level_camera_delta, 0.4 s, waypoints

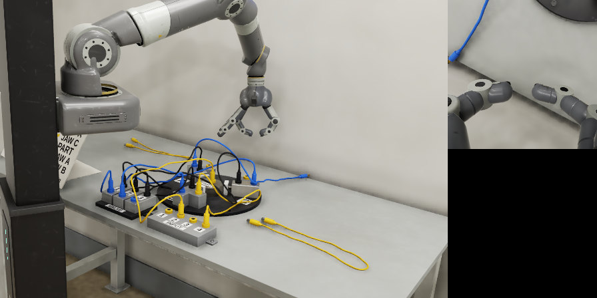R 142 495 1787, 7 99 -7, -98 9 17, 22, tips 0 -24 158, 30 121 160, 0 22 160, -30 125 157. Base. Camera 636, 2 30 96, 100 -6 0

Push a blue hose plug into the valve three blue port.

R571522457522548502500t500499500i500504496m500500500r500500499 B500500500
